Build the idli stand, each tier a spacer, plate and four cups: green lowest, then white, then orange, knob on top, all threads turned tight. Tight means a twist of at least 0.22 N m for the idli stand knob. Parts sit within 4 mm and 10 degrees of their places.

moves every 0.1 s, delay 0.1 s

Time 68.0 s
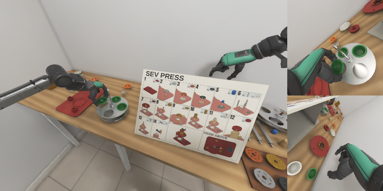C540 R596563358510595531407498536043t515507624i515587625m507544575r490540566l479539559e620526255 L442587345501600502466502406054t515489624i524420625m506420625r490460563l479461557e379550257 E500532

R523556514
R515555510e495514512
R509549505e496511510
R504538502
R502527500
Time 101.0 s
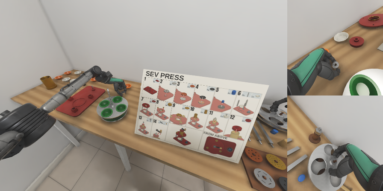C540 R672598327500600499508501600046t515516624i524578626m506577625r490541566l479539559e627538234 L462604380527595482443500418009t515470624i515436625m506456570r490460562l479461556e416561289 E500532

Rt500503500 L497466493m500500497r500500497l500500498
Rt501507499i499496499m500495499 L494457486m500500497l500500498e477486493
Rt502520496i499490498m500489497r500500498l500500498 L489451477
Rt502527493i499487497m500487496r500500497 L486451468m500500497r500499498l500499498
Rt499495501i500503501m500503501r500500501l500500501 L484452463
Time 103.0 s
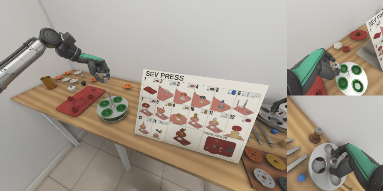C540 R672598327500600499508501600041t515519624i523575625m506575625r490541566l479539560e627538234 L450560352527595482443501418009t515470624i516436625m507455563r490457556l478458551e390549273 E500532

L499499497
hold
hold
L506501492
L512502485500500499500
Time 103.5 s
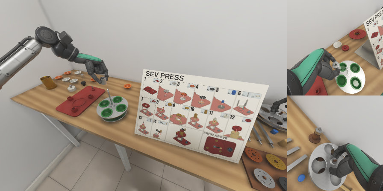C540 R672598327500600499508501600041t515519624i523575625m506575625r490541566l479539560e627538234 L449560350526595481443500418009t515470624i516436625m507455563r490457556l478458551e389549271 E500532

L514504483
L511505486
L506505492
hold
hold
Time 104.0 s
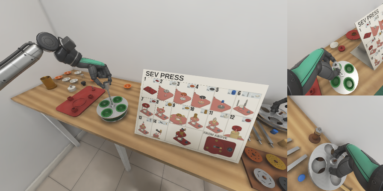C540 R672598327500600499508501600041t515519624i523575625m506575625r490541566l479539560e627538234 L455562344527595481443500418009t515470624i516436625m507455563r490457556l478458551e386550268 E500532

hold
L500500500
L500503500501500500500
L500505500
L500506500
L500505500
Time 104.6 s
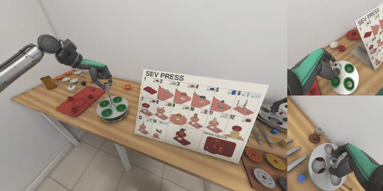C540 R672598327500600499508501600041t515519624i523575625m506575625r490541566l479539560e627538234 L455564344527595482443501418009t515470624i516436625m507455563r490457556l478458551e386551268 E500532

L500504500
hold
hold
L500501500
L500509500
L500518500
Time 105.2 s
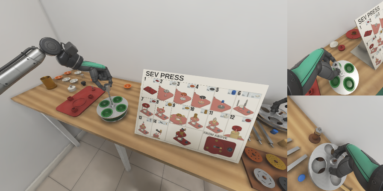C540 R672598327500600499508501600041t515519624i523575625m506575625r490541566l479539560e627538234 L455565344527595482443501418009t515470624i516436625m507455563r490457556l478458551e386552267 E500532

L500524500
L500525500e497504494
L500526500
L500525500t502489497
L500526500
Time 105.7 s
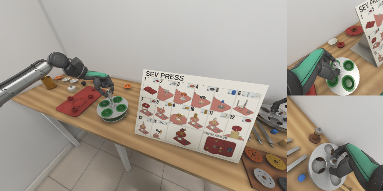C540 R672598327500600499508501600041t515519624i523575625m506575625r490541566l479539560e627538234 L455577344527595482443501418009t515470624i516436625m507455563r490457556l478458551e385554265 E500532

L500525500
L500522500
L500517500
L500509500
hold
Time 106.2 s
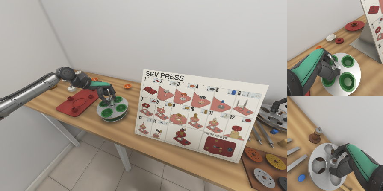C540 R672598327500600499508501600041t515519624i523575625m506575625r490541566l479539560e627538234 L455589344527595482443501418009t516470624i516436625m507455563r490457556l478458551e384558263 E500532

hold
R500500502500499500500t500502500i500498500m500497500 Lt500492498i500507498
R499499503500498500500t500508500i500492500m500492500 Lt500497499i500502499
R499499503500498500500t500512500i500489500m500488500 Lt500501500i500499500
R500500501t500511500i500489500m500488500 Lt500501500i501499500
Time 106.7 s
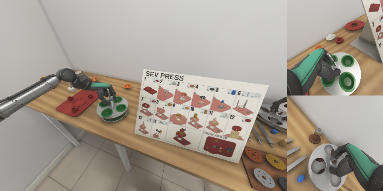C540 R672598328500600499507501600032t515523624i524570625m506570625r490541566l479539560e627537235 L455589344527595482443501418010t516471624i515436625m507455563r490457556l478458551e384558262 E500532

Rt500503499i500499500m500498499 Lt500502500i500498500
Rt501514495i499496498m500496497r500500498l500500498 L500499500t500502500i500498500
Rt503527489i498490496m500490494r500500497 L500492500t500506500i500494500m500500502r500501501l500501501
Rt504533486i498485494m499485493l501500497 L500483500t499511500i500488500m500501506r500501502
Rt503530487r500500497 L499478501t499516500i500484500r500502506l501502505
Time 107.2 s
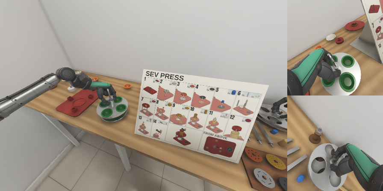C540 R672598328500600499506501600017t516532623i523564625m506564624r490541564l478539558e627537236 L455587344527595482443501418018t516476624i516431625m507455564r490458556l478459551e384558262 E500532

R500497500t503530487i498483494m499484493r500500497l501501497 L497477501500500501500t499515500i499485500m500500506r500501504l501501504
R500490500500501500500 L490476505501500502500m500500506r500503505l501501506
R500482500500502500500r500500497l500500498 L481475507502500503500t500505500r500502503
R499477500500502500500m500485494l500500498 L467474508503500505500r500501503l500501504
R499475500i498483494r499500497l500500498 L455475506504500506500m500500501l500500502
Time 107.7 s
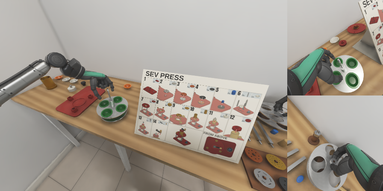C540 R672593328500600499508501600016t516532623i523564625m505562624r491541560l479540555e627537235 L449575346523596484443500418042t515493624i515414625m507456573r491461563l479461558e384554264 E500532

R498472500 L446479500505500507500r500500502e486484483
R495469500r500501498l500501498 L443484493506500508500m500500501r500500502e483483476
R487461499500499500500 L441490487506500508500r500499501
R477454499500498500500 L441495484505500507500r500499501
R467450500500498500500t502531486r499501499l500501499 L441501483505500507500
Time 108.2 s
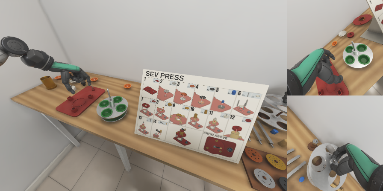C540 R669577328500600499508501600016t516532623i524563625m505562624r490541557l478541552e627536233 L420567344511599494443501418043t515493624i515413625m507456574r491460565l479461559e377547255 E500532

R460450501500498500500 L443508485504499507500
R455452501500498500500 L449516489503499506500
R452455501499497500500 L458521493503499504500
R449458502499497500500 L472523496502499503500
R447460503499497500500 L485520498
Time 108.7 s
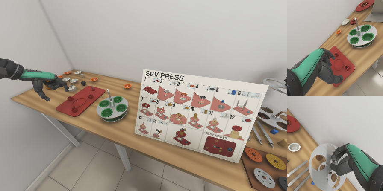C540 R647552329501600499504501600015t516533623i525563624m504562625r490542556l478542551e628536230 L394573338501600501444501417043t515493624i515413625m507456574r491460566l479461559e372541239 E500532

R445462503500497501500t501529487m501485492r500501499 L495512499
R445464503500497501500 L499504500
R444467503500496501500
R446471503e495484515
R465482502499498500500e497487509
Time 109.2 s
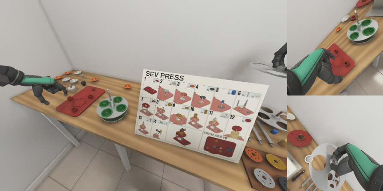C540 R619534330501600499498501600015t516533623i525563624m505562625r490543556l478542551e627531235 L392578338500600501444501417043t515493624i515413625m507456574r491460566l479461559e371540237 E500532

R486492500
hold
R502501499500500501500
hold
R500499500
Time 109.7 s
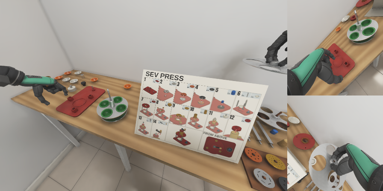C540 R613531330501600498498502600015t516533623i525563624m505562625r490543556l478542551e626528237 L392578338500600501444501417043t515493624i515413625m507456574r491460566l479461559e371540237 E500532

R487493501500499500500i496483493
R464484503500498500500
R445477504500496500500
R438476504500496500500
R437478505500496500500e488474520
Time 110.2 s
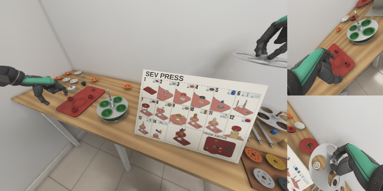C540 R597525332501600498494502600015t515533623i524563624m505562625r490543556l478542551e624524241 L392578338500600501444501417043t515493624i515413625m507456574r491460566l479461559e371540237 E500532

R438482505500496500500
R437484505500495500500
R436487505500495501500
R436489506500495501500e478476524
R436491507501495500500e475476524
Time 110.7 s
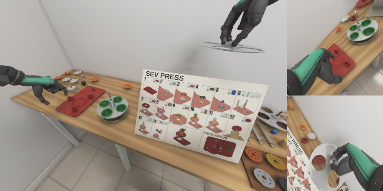C540 R564517334501600498486502599015t515533623i524563624m505562625r490543556l478542551e617511253 L392578338500600501444501417043t515493624i515413625m507456574r491460566l479461559e371540237 E500532

R436494507501495500500e472477525
R436498507500495501500e470481526
R436501507500495501500e468483525
R436504508500495501500e465485525
R437507508500495500500e463487524
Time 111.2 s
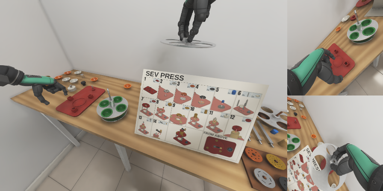C540 R531515338501600498477502597015t515533623i524563624m505562625r490543556l478542551e601500266 L392578338500600501444501417043t515493624i515413625m507456574r491460566l479461559e371540237 E500532

R437511509501494500500e462492524
R438514509501494501500e461495523
R439518509500494501500t501529488i496482493m501484492e459498522
R441521510500494501500e458500520
R442526510501494500500
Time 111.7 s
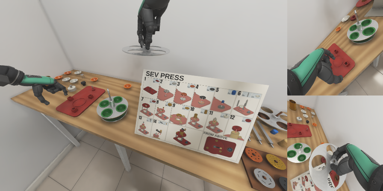C540 R498523343501600498467502594016t515532623i524563624m505562625r490543556l478542551e581495279 L392578338500600501444501417043t515493624i515413625m507456574r491460566l479461559e371540237 E500532

R445530510501494500500
R447535510501494501500t504531487i498483494m499486493
R451539511501494501500e462516515
R455544510501494500500e465518512
R462546509501495500500e469520511
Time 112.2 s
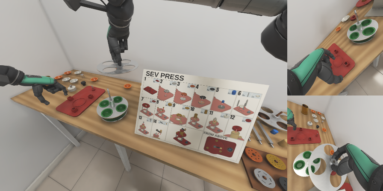C540 R470541348501600498457502590016t512531623i522562624m507562624r490543556l478542551e559501288 L392578338500600501444501417043t515493624i515413625m507456574r491460566l479461559e372540237 E500532

R471547508500496501500e477522510
R482541506500497501500t507531487e485519508
R491533504e492513505
R497520502501499500500e499507502
R500509500e501503501
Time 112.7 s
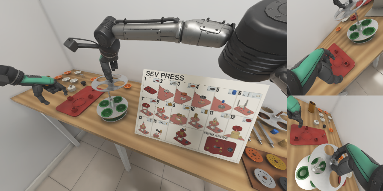C540 R458562351501600498452502588016t513531624i522563625m507562624r490543556l478542551e547510292 L392578338500600501444501417043t515493624i515413625m507456574r491460566l479461559e372540236 E500532

Re501502501 L500500499
hold
hold
Lt500501501i501499501
Lt500505501i502494501m499499511
Rt507531486 Lt500511500i505487500m498486534
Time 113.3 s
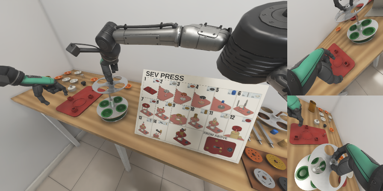C540 R458563351501600499452502588016t513531624i522563625m507562624r490543556l478542551e547511293 L392578338500600501444501417043t515493624i515413625m507456574r491460566l479461559e372540237 E500532

Lt500515499i506487500m499464547
Lt500514498i506488499m501443538
Li505493498m502456517
Lm501473502
Li501498499m500488499
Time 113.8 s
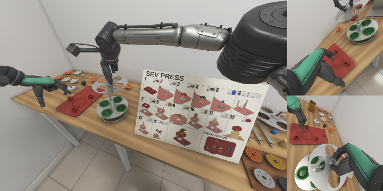C540 R458563351501600499452502588016t515532623i522563625m507562624r490543556l478542551e547511293 L392578338500600501444501417094t515511623i523396625m506406626r491460566l479461559e372540237 E500532

hold
hold
hold
Lm500499500
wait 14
Rt504530487i499482492
hold
